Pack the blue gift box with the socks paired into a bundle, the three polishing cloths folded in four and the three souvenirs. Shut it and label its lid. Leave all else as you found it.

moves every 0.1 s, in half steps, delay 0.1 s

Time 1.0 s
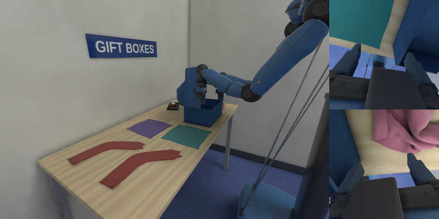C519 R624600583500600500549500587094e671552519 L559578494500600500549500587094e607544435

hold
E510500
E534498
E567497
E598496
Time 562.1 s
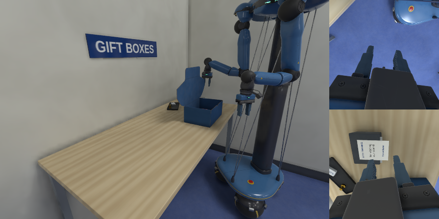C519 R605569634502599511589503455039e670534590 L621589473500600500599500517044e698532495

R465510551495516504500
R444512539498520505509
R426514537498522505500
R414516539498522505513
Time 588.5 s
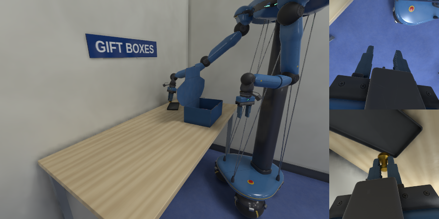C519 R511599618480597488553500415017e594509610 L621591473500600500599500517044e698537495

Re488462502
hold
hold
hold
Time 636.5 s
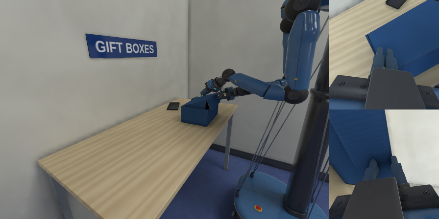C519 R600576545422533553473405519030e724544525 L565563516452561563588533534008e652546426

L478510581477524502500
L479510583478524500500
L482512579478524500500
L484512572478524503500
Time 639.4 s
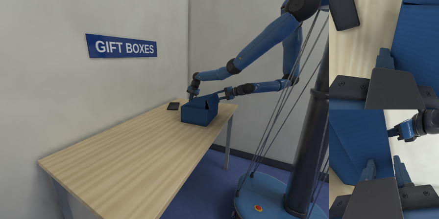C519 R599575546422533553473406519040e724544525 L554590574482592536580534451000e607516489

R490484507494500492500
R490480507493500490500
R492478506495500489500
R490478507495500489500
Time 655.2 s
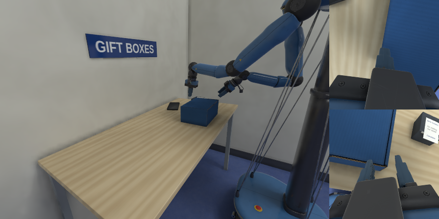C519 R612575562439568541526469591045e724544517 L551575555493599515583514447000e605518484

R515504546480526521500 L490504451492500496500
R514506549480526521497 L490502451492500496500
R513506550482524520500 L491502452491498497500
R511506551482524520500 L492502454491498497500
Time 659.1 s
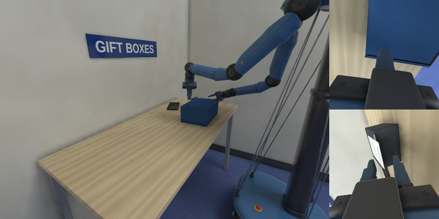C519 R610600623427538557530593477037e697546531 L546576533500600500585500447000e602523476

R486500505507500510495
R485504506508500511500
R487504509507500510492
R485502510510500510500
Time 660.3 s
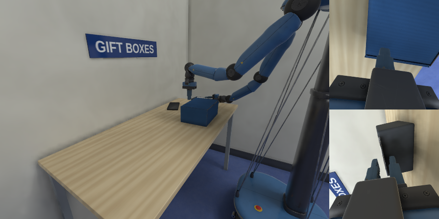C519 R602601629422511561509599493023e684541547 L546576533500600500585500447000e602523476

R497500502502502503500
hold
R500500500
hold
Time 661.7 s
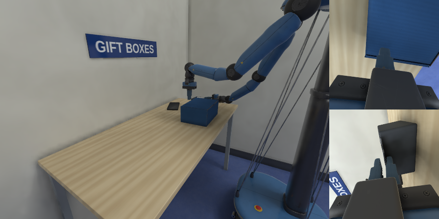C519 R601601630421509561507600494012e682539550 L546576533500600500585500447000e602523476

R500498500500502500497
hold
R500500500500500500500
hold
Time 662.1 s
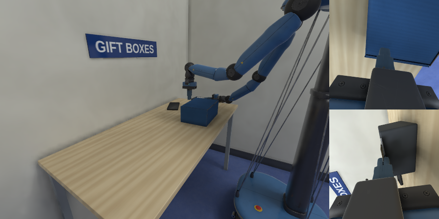C519 R601601630422509562507600494000e682539549 L546576533500600500585500447000e602523476

hold
hold
hold
hold
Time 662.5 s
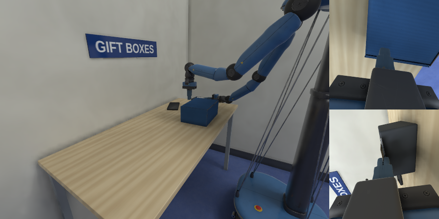C519 R601601630422509562507600495000e682539549 L546576533500600500585500447000e602523476

hold
hold
hold
hold
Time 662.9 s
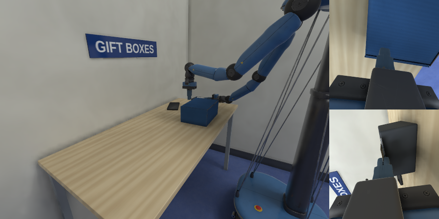C519 R601601630422509562507600495000e682539549 L546576533500600500585500447000e602523476

hold
hold
hold
hold
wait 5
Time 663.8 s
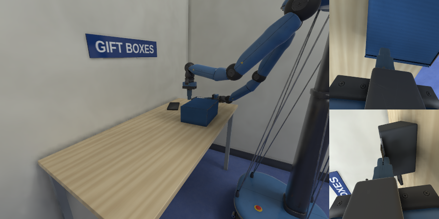C519 R601601630422509562507600495000e682539549 L546576533500600500585500447000e602523476

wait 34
R500498500
R500496500499500498500
R497496499498500497500
R497494499495500493500
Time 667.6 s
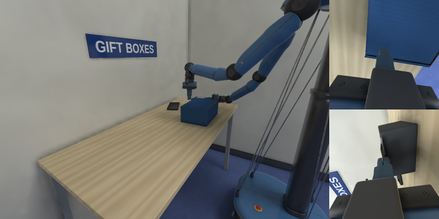C519 R601600630422509562507600494000e683540548 L546576533500600500585500447000e602523476

R497490499494498492500
R497488502494498492500
R496488501492500491500
R494486502492500491500
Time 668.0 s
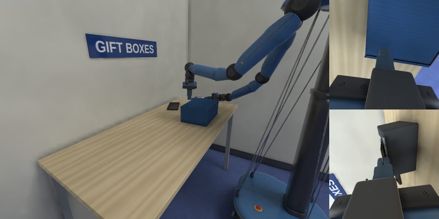C519 R601599630422515561512599491000e686542544 L546576533500600500585500447000e602523476

R497490502494500492500
R499492503495500493500
R501492502497500495500
hold
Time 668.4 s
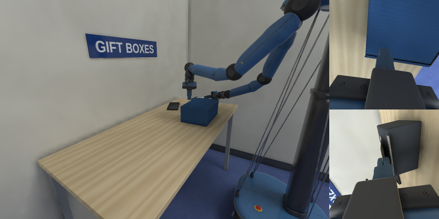C519 R600597630424524560519597485000e688543542 L546576533500600500585500447000e602523476

hold
R500500500
hold
R499496498499500498500
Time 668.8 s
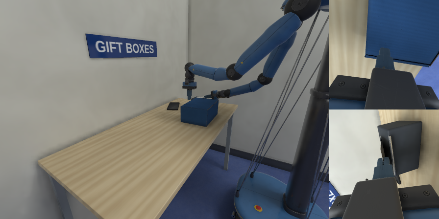C519 R600596630424525560520597485000e689543541 L546576533500600500585500447000e602523476

R499488498495500493500
R499482498494500495500
R500480500494500495500
R500480500495500493500
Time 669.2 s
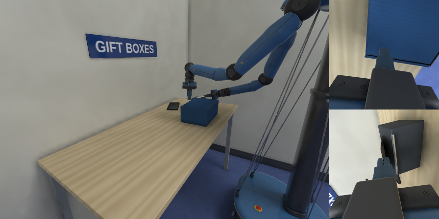C519 R599594630425529559523596482000e690543540 L546576533500600500585500447000e602523476

R501476502495500493500
R500472500494500492500
R502468499494500492500
R503462493495500493500
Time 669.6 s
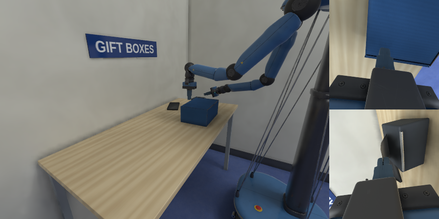C519 R599589630426535558528594478000e691544538 L546576533500600500585500447000e602523476

R502456489495500493500
R503454486494500495500
R504458481494500495500
R503462476497500495500
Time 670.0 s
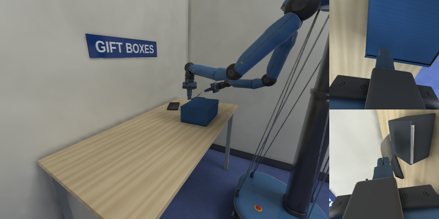C519 R600580628428541556532591475000e693545535 L546576533500600500585500447000e602523476

R503468469
R504474456
R501478438500498500500
R501478424500496500500
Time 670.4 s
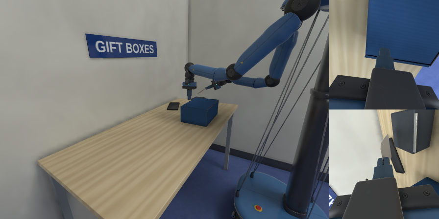C519 R601573621429544555535590473000e697546530 L546576533500600500585500447000e602523476

R504480414500496500500
R503482410
R503484413500498500500
R502486418500496500500
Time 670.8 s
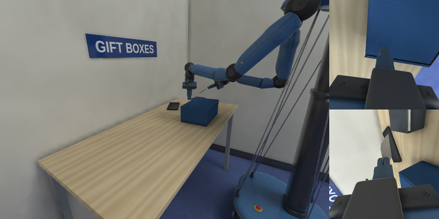C519 R601568603428544554535590474000e705546521 L546576533500600500585500447000e602523476

R501488431
R501490446
R501496470500498500500
hold
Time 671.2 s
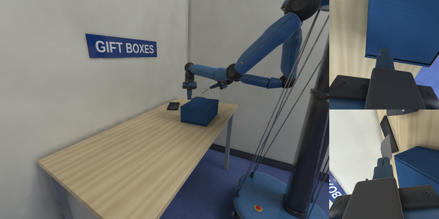C519 R602565588428544553536590474000e713546517 L546576533500600500585500447000e602523476

hold
hold
R486500476499498503500
R471500452
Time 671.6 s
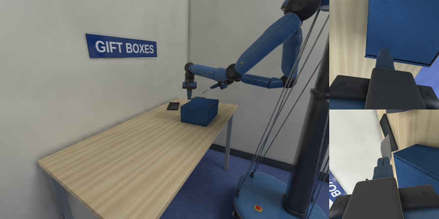C519 R602566587427544552536590475000e714546517 L546576533500600500585500447000e602523476

R465502439501498502500
R460502435501496502500
R457504430
R458504429501496502500
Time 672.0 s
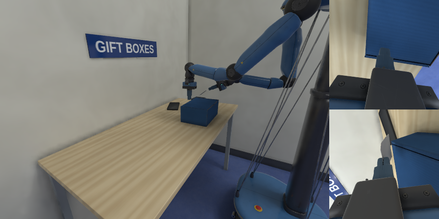C519 R595566576426543552535590476000e714546519 L546576533500600500585500447000e602523476

R459502431
R463504436
R466504444501496502500
R474504452
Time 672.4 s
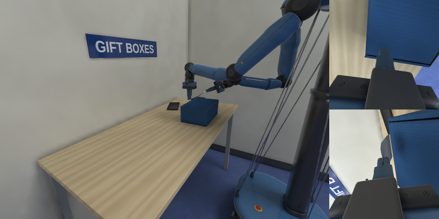C519 R585567560424542551535591477000e709546522 L546576533500600500585500447000e602523476

R477504460
R482506467
R484506470501498502500
R485506471
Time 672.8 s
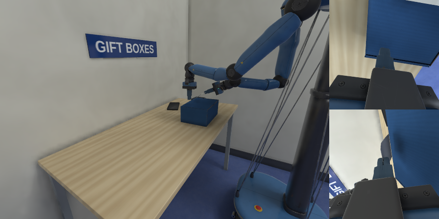C519 R580568551423541550534591478000e705546522 L546576533500600500585500447000e602523476

R487508475
R490506478
R491508484498498501500
R493508490
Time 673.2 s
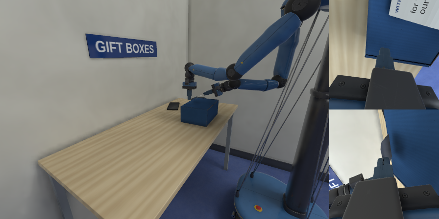C519 R577570545423540550534592479000e702546522 L546576533500600500585500447000e602523476

R497508495
R501510497
R502512499
R503512501
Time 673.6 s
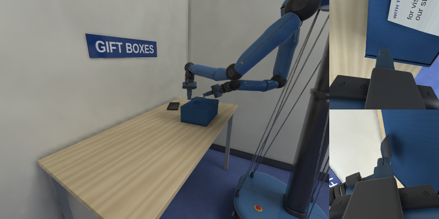C519 R576572544422540549533592479000e701546522 L546576533500600500585500447000e602523476

R504510499
R507512495
R508512494501500502500
R508514494
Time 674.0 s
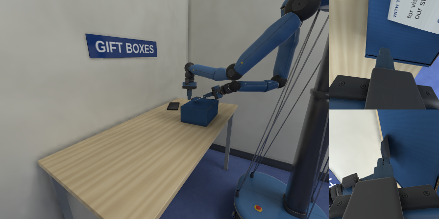C519 R577574543422540549534592479000e702546522 L546576533500600500585500447000e602523476

R508516494
R508520494
R508522497
R507522495
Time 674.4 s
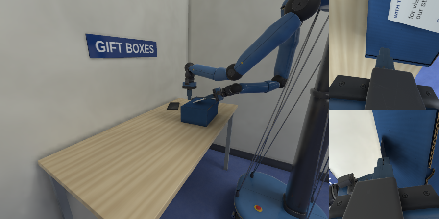C519 R578578542422539549533592479000e703546522 L546576533500600500585500447000e602523476

R505520497
R503518498
R502514499
R500508500
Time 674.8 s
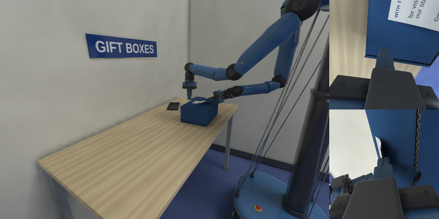C519 R579583541422539549533592479000e703546522 L546576533500600500585500447000e602523476

hold
hold
hold
L510504510
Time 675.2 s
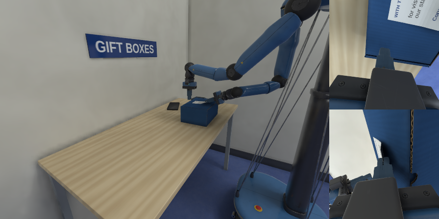C519 R579584541422539549533592479000e703546522 L546576533500600500585500447000e602523476

L519506523
L526508531
L528508534
L530510535
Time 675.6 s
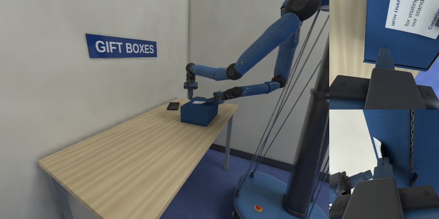C519 R579584541422539549533592479000e703546522 L550577537500600500585500447000e604522478

L528510534
L529510531
L527510532
L524512527
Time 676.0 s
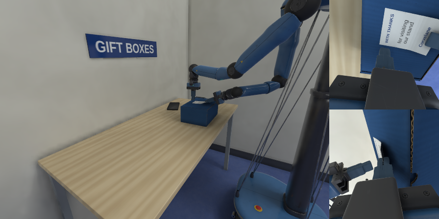C519 R579584541422539549533592479000e703546522 L556580544500600500585500447000e606521482

L520512522
L517512517
L515512514
L511514512
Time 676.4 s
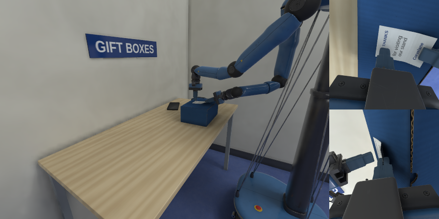C519 R579584541422539549533592479000e703546522 L561582549500600500585500447000e608520484

L507514507
L504512502
L500510500
L500510500
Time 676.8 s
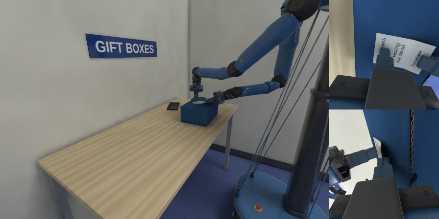C519 R579584541422539549533592479000e703546522 L563585551500600500585500447000e608519486

L500508500
L500506500
L500504500
L500504500
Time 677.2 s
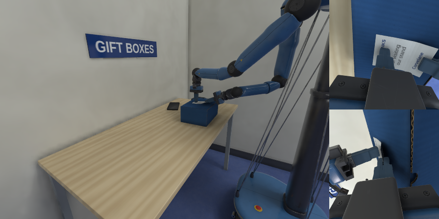C519 R579584541422539549533592479000e703546522 L563587551500600500585500447000e608519486

hold
hold
R500500500500500500510
hold
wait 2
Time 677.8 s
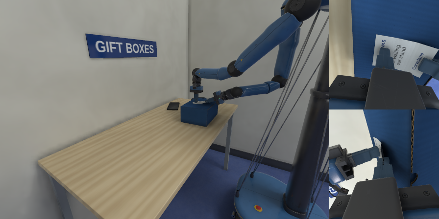C519 R579584541422539549533592479000e703546522 L563587551500600500585500447000e608519486

hold
hold
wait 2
R498498501
R498496501
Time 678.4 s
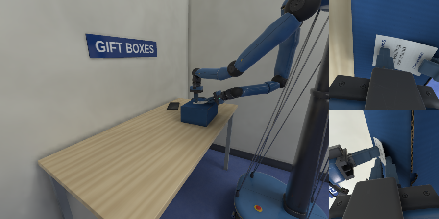C519 R579584541422539549533592479010e703546522 L563587551500600500585500447000e608519486

R500496500
R503498501
R508496497
R510494493
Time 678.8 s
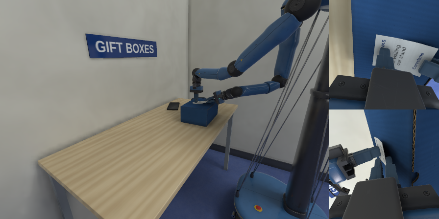C519 R580583541422539549533592479010e703546522 L563587551500600500585500447000e608519486

R513492491
R516490489
R520490491
R524492496
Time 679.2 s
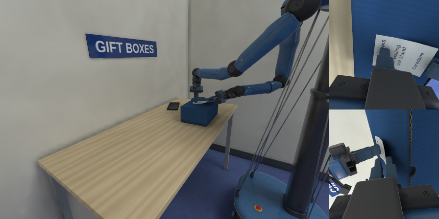C519 R583581539422539549533592479010e706546523 L563587551500600500585500447000e608519486

R523490501500500500504
R523488506
R522488514499502498513
R520488525498502497500
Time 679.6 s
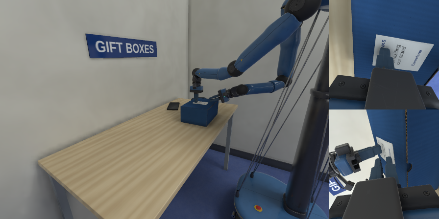C519 R588579539422539549533592479010e712546524 L563587551500600500585500447000e608519486

R522486538498502497519
R526486548497502495500
R530486554497502495509
R534484559497504495500
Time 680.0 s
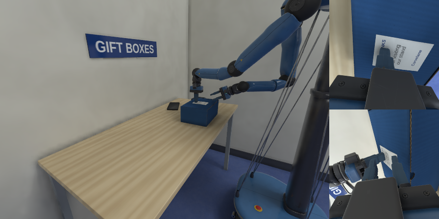C519 R593576547424543549536591477032e717545523 L563587551500600500585500447000e608519486

R536484563498504494509
R532484560499502496500
R531486559498504497508
R531486562498504497500
